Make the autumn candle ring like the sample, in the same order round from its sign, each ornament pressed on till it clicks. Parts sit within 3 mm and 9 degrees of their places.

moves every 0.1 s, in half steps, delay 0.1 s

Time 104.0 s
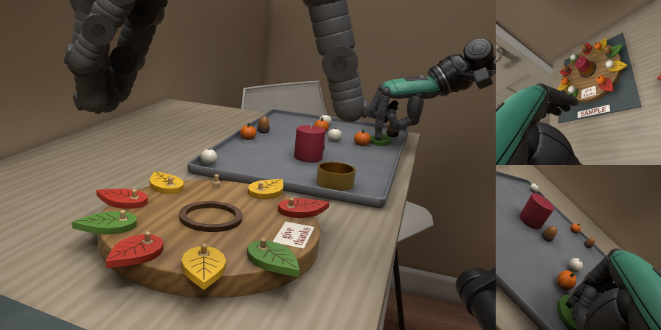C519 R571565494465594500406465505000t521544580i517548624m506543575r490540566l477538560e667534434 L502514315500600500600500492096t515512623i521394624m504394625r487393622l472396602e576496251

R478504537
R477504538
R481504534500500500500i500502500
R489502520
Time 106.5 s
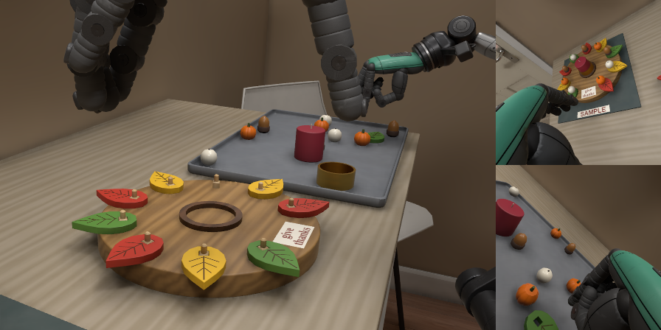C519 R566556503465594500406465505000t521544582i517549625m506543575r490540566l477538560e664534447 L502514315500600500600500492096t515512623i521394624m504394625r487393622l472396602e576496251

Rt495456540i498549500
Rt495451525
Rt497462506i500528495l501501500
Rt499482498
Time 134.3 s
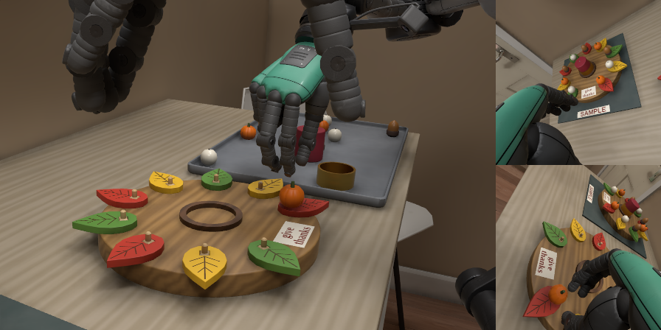C519 R521549404499600502438501422027t516525624i524567626m506568626r490542557l478541551e579508494 L502514315501600500600500492096t515512623i521394624m504394625r487393622l472396602e576496251

R501478601l500499503
R503484602499500498500r500500503
R508488603r500500502l500500502
R512492603r500500502
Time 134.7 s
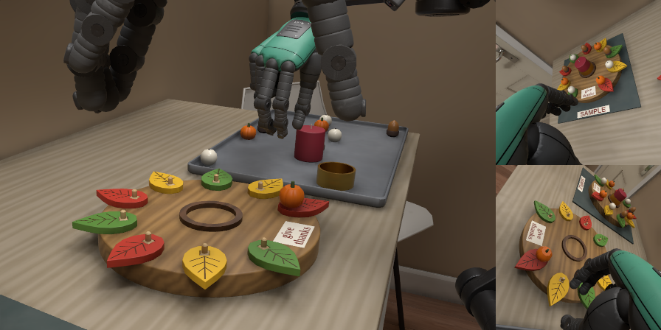C519 R521543424499600501438500421034t515522624i524571626m506571626r490540563l478540556e596497502 L502514315500600500600500492096t515512623i521394624m504394625r487393622l472396602e577496251

R518496601r500500502
R522498601l501500502
R528500601r500500501
R534502598499500498500e565458490
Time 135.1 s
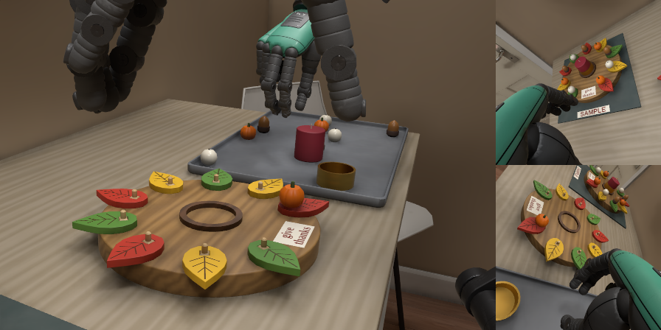C519 R524542446499600500438500421034t515522624i524571626m506571626r490541565l478540558e612486503 L502514315501600500600500492096t515512623i521394624m504394625r487393622l472396602e577496251

R537504595e560468488
R541506594
R547510593
R550514590501500497500
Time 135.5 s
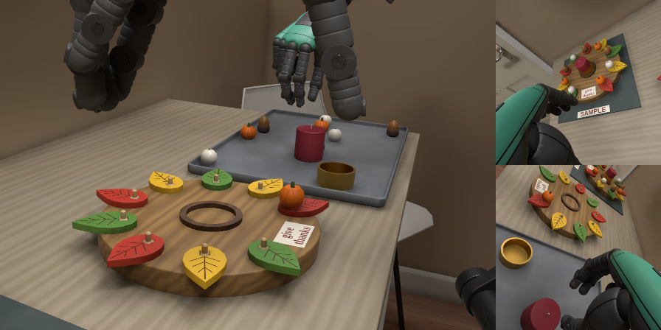C519 R532543466499600499438499421034t515522624i524571626m506571626r490541566l479539559e625478501 L502514315500600500600500492096t515512623i521394624m504394625r487393622l472396602e577496251

R553520586
R553528582
R551538572
R546546559
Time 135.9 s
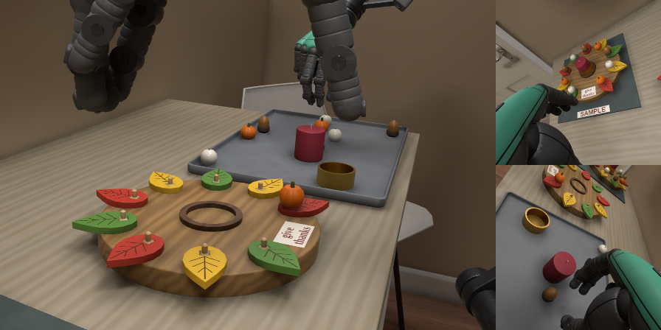C519 R543547485500600499438499422034t515522624i524571626m506571626r490541566l479540559e634474497 L502514315500600500600500492096t515512623i521394624m504394625r487393622l472396602e577496251

R528546536
R511536515
R503520503
hold
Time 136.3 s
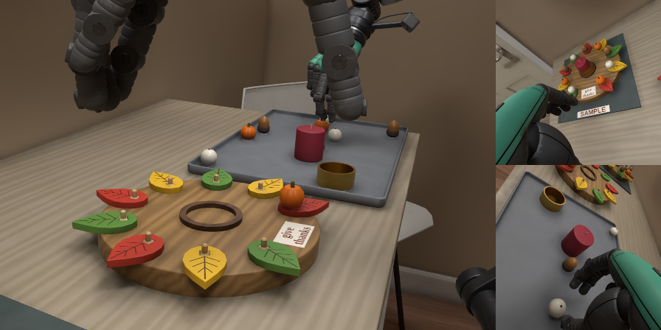C519 R549556493500600499438499421034t515522624i524571626m506571626r490541566l479540559e635475497 L502514316500600500600500492096t515512623i521394624m504394625r487393622l472396602e577496251

hold
hold
hold
R504516498
R507532497
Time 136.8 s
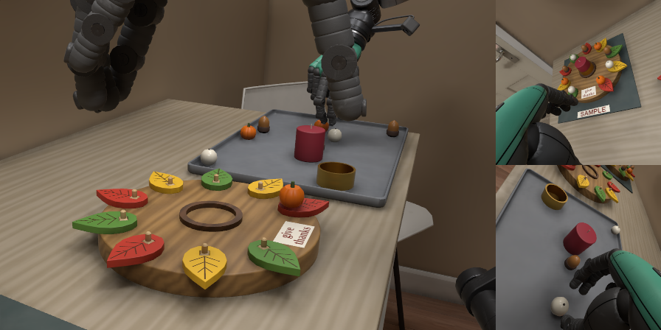C519 R550557494500600499438499421034t515522624i524571626m506571626r490541566l479540559e635475497 L502514315500600500600500492096t515512623i521394624m504394625r487393622l472396602e577496251

R506536498498500501500
R502532499t500503500i500496500m500496500
R500520500t500505500i500493500m500494500
Rt500505500i500493500m500494500
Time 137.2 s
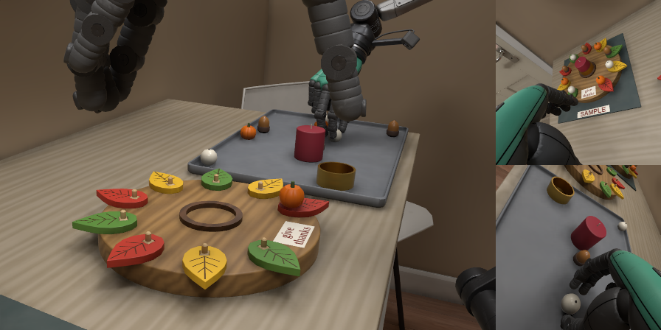C519 R551564493500600498438498422033t515522624i523570626m506571626r490541566l479540559e634476498 L502514315500600500600500492096t515512623i521394624m504394625r487393622l472396602e577496251

R500502500t499505500i500493500m500494500
Rt499505500i500493500m500494500
Rt500499500i500498500m500497500
Rt501505498i499497498m500498498
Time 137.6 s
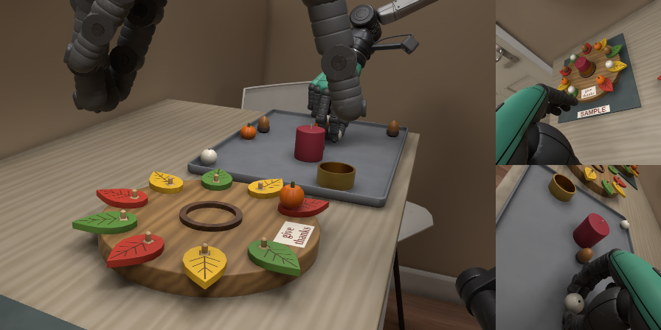C519 R551565493500600498438498422021t515527625i524562626m506564626r490541566l479540559e633477498 L502514315500600500600500492096t515512623i521394624m504394625r487393622l472396602e577496251

Rt501511497i499495498m500497498r500500497l500500498
Rt501514497i499494498m500496498
R500498500m500495498r500500497l501500497
R499484498r500500497
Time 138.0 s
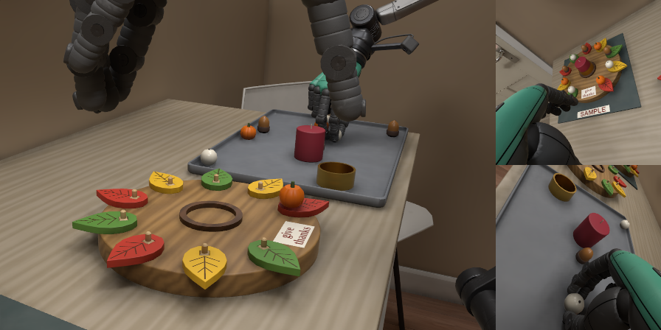C519 R551565493500600498438498422020t515528624i524562626m506563625r490541564l479540558e633477498 L502514315500600500600500492096t515512623i521394624m504394625r487393622l472396602e577496251

R496468495i499493498r500500497l501501498
R483448485501504497500r500500497l500500498
R466436471501506497500
R450438451501510497500r500501497l500500498
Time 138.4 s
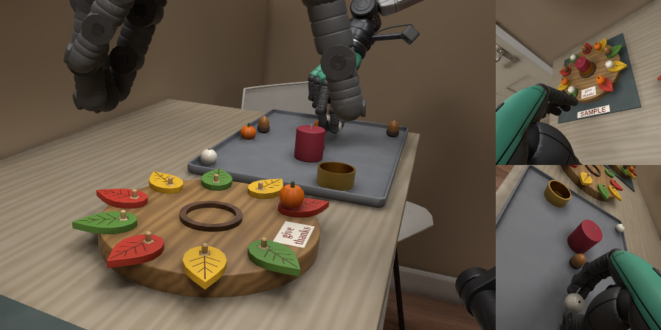C519 R549559492500600499437499422020t515528624i524562626m506563625r490540561l479540555e635475497 L502514316500600500600500492096t515512623i521394624m504394625r487393622l472396602e576496251

R437450435502514499500
R432462424504516498500r500501497l500501498
R432472420503516497500
R435480414501516497500
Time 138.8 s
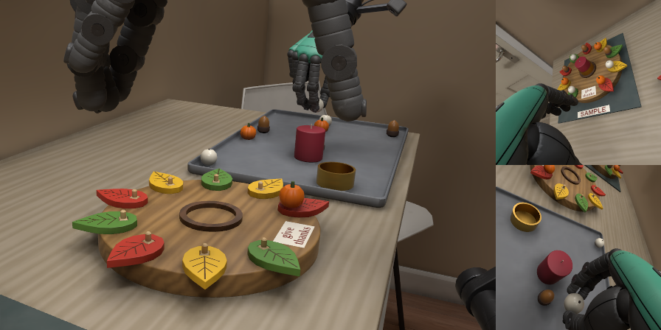C519 R537548479502600501430502428020t515528624i524562626m506563625r490541558l479540553e630474499 L502514315500600500600500492096t515512623i521394624m504394625r487393622l472396602e576496251

R439486410501518497500t502512497i499494498r499501499l500501499
R446490405502518499500
R451494401502518499500
R456496399501518497500
